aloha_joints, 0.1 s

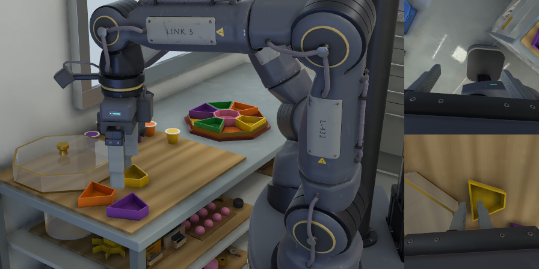R joints -16 34 -24 98 -9 50 122, 480 -242 54, 0 0 -100, -86 51 1, 19. L joints -23 6 -6 96 -19 84 20, 385 199 265, 0 0 -100, 0 -100 0, 110. Torso joints 508. Base. Camera 202 1103 705, 6 -92 -39, -100 -7 2
[-0.404, 0.102, -0.109, 1.679, -0.325, 1.473, 0.345, 1.00, -0.272, 0.593, -0.412, 1.702, -0.157, 0.869, 2.129, 0.17, 0.508, 0.000, 0.000, 0.000]

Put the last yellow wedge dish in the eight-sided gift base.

[-0.404, 0.102, -0.109, 1.678, -0.325, 1.473, 0.345, 1.00, -0.261, 0.611, -0.411, 1.709, -0.153, 0.843, 2.124, 0.17, 0.508, 0.000, 0.000, 0.000]
